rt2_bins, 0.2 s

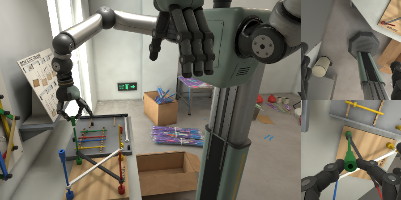R 595 -255 274, -4 0 -100, -100 -2 4, 14, tips 0 -17 144, 23 78 145, 0 14 146, -23 78 145. L 441 260 603, 0 0 -100, 0 -100 0, 126, tips 0 76 145, 23 -74 147, 0 -74 147, -23 -74 147. Base. Camera 657 570 670, -44 -81 -38, -88 47 2

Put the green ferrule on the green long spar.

0 128 129 122 128 128 128 255 128 128 128 128 128 128 128 128 128 128 128 128 128 128 128 128 128 128 0 128 128 128 128 128 128 128 128 128 128 128 128 128 128 128
